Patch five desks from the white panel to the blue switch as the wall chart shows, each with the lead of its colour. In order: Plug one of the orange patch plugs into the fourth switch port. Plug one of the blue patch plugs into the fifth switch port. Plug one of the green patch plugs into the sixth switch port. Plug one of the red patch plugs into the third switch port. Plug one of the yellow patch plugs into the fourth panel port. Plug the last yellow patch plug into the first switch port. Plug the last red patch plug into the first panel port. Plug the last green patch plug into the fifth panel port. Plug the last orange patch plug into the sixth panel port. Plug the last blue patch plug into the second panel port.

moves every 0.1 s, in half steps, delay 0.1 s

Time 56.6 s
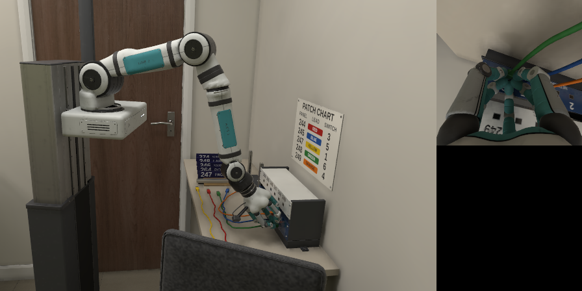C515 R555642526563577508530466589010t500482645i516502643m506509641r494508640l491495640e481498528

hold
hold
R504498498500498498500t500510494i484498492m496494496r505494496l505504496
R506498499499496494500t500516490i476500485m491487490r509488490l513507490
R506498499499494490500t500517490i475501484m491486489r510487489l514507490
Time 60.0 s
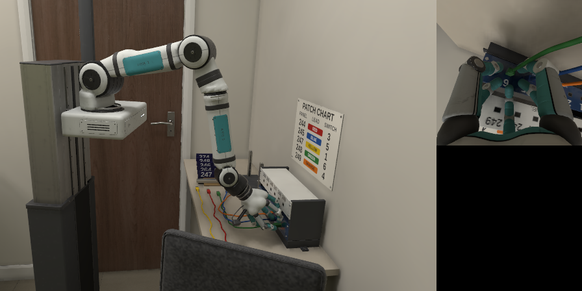C515 R555640525573568511522462590039t500469646i532492646m516523645r486520644l478491644e481500526

R451472491502512502500i496500500r496505502
R455480489504522504500r501498499l498499500
R467492493504532504500
R474498495505536507500m501500500r503496498
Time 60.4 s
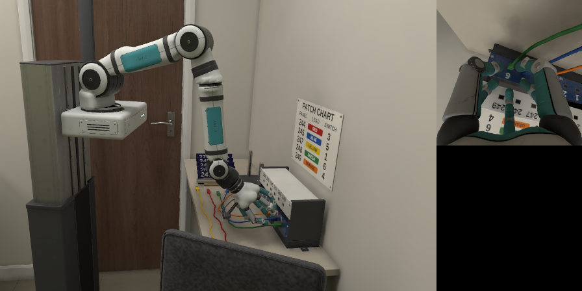C515 R546635523572569505531461587049t500469646i530491647m517525646r479529648l472491647e478492526

R475502493505536507500
R477504492506536505500
R477506492504536504500r500499500
R479504492506536505500
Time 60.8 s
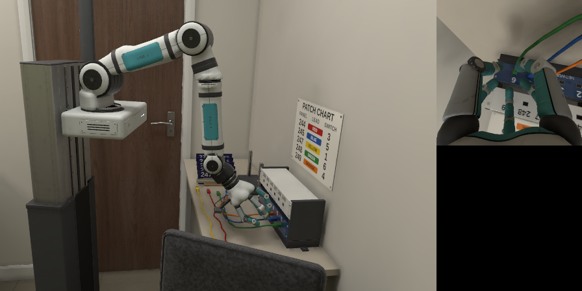C515 R541636522568572489554460574046t500469646i529491647m518525646r482526646l471490646e479490532

R479506492506536505500
R479504492506536505500
R477504492506536503500
R477502492506536503500
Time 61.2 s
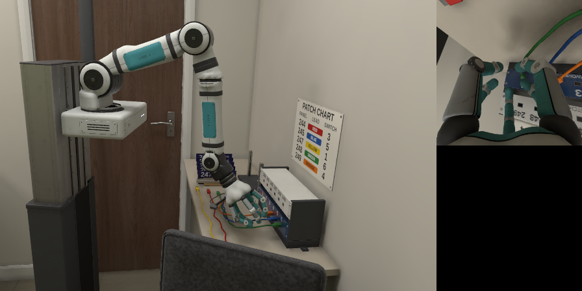C515 R537637519561575475573459555046t500469646i529491647m518525646r482525646l471490646e479490537

R479500492506532503500
R486498495504520502500
hold
R498498498500502500500
